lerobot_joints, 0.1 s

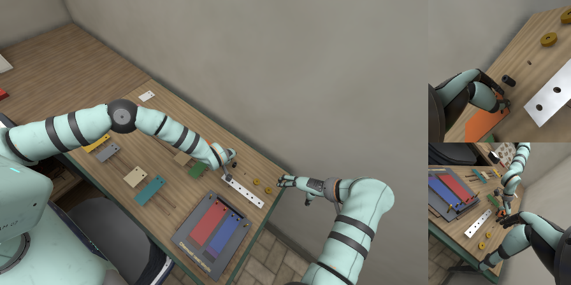R joints 75 69 -47 56 160 -121 -41, 554 -384 1025, 0 0 -100, 0 100 0, 81, tips 13 -10 103, 18 89 104, 3 90 105. L joints 110 3 -112 57 93 -59 104, 577 -138 870, 0 0 -100, -100 7 0, 6, tips 13 -26 104, 13 -52 105, 5 -37 63. Torso joints 225. Base. Camera 220 -240 1599, 47 24 -85, 61 -79 11
{"right_j1.pos": 75.2, "right_j2.pos": 68.9, "right_j3.pos": -47.1, "right_j4.pos": 55.6, "right_j5.pos": 160.0, "right_j6.pos": -120.5, "right_j7.pos": -40.6, "right_grip.pos": 100, "right_thumb_x.pos": 12.7, "right_thumb_y.pos": -10.5, "right_thumb_z.pos": 103.3, "right_index_x.pos": 17.8, "right_index_y.pos": 89.1, "right_index_z.pos": 104.2, "right_middle_x.pos": 3.4, "right_middle_y.pos": 89.7, "right_middle_z.pos": 105.3, "left_j1.pos": 110.3, "left_j2.pos": 2.8, "left_j3.pos": -111.5, "left_j4.pos": 57.4, "left_j5.pos": 92.6, "left_j6.pos": -59.3, "left_j7.pos": 104.0, "left_grip.pos": 7, "left_thumb_x.pos": 12.8, "left_thumb_y.pos": -26.4, "left_thumb_z.pos": 104.2, "left_index_x.pos": 12.9, "left_index_y.pos": -52.4, "left_index_z.pos": 105.0, "left_middle_x.pos": 5.4, "left_middle_y.pos": -36.9, "left_middle_z.pos": 62.6, "t1.pos": 224.5, "forward.pos": 0.0, "left.pos": 0.0, "turn_left.pos": 0.0}

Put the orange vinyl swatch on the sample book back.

{"right_j1.pos": 75.2, "right_j2.pos": 68.8, "right_j3.pos": -47.1, "right_j4.pos": 55.6, "right_j5.pos": 160.0, "right_j6.pos": -120.5, "right_j7.pos": -40.6, "right_grip.pos": 100, "right_thumb_x.pos": 12.6, "right_thumb_y.pos": -10.3, "right_thumb_z.pos": 103.3, "right_index_x.pos": 17.8, "right_index_y.pos": 89.0, "right_index_z.pos": 104.3, "right_middle_x.pos": 3.4, "right_middle_y.pos": 89.6, "right_middle_z.pos": 105.3, "left_j1.pos": 110.6, "left_j2.pos": 5.0, "left_j3.pos": -112.0, "left_j4.pos": 60.5, "left_j5.pos": 91.4, "left_j6.pos": -58.6, "left_j7.pos": 105.3, "left_grip.pos": 7, "left_thumb_x.pos": 12.3, "left_thumb_y.pos": -26.2, "left_thumb_z.pos": 104.3, "left_index_x.pos": 12.6, "left_index_y.pos": -52.8, "left_index_z.pos": 105.0, "left_middle_x.pos": 5.3, "left_middle_y.pos": -36.9, "left_middle_z.pos": 62.0, "t1.pos": 224.5, "forward.pos": -0.1, "left.pos": 0.0, "turn_left.pos": 0.0}
